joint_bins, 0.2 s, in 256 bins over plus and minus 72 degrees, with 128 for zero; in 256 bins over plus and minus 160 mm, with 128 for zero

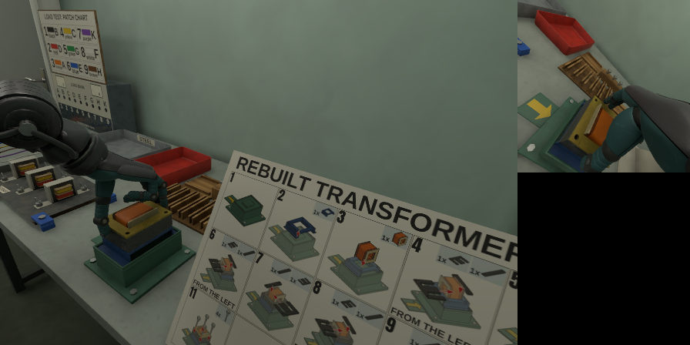R joints 19 93 34 8 -55 -23, 651 -173 114, 2 -11 -99, 100 0 2, 93, tips 15 -9 122, 24 104 119, 6 105 123, -8 29 71, -18 31 62. Torso joints 633. Base. Camera 416 -563 402, 79 45 -42, 53 -84 8

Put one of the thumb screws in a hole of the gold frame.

128 130 129 128 126 128 255 128 128 128 128 128 128 128 128 128 128 129 130 127 129 127 128 128 128 128
